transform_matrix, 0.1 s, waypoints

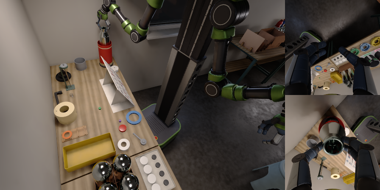R 204 -708 382, 0 0 -100, -60 80 0, 42, tips 0 -30 145, 12 30 147, -12 29 147. L 164 665 451, 0 0 -100, 82 57 0, 32, tips 0 25 145, 12 -24 146, -12 -24 146. Base. Camera 858 510 1041, -49 -46 -74, -76 64 11
right matrix: -0.796 -0.605 -0.004 0.204 -0.605 0.796 0.002 -0.708 0.002 0.004 -1.000 0.382; gripper: 0.042; thumb: 0.000 -0.030 0.145; index: 0.012 0.030 0.147; middle: -0.012 0.029 0.147
left matrix: -0.569 0.822 -0.001 0.164 0.822 0.569 -0.003 0.665 -0.002 -0.002 -1.000 0.451; gripper: 0.032; thumb: 0.000 0.025 0.145; index: 0.012 -0.024 0.146; middle: -0.012 -0.024 0.146
base: 0.000 0.000 0.000

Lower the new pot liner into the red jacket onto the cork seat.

right matrix: -0.789 -0.614 -0.002 0.204 -0.614 0.789 -0.003 -0.708 0.004 -0.001 -1.000 0.328; gripper: 0.028; thumb: 0.000 -0.009 0.139; index: 0.012 0.012 0.142; middle: -0.012 0.011 0.142
left matrix: -0.569 0.822 -0.001 0.164 0.822 0.569 -0.003 0.664 -0.002 -0.003 -1.000 0.452
base: 0.000 0.000 0.001
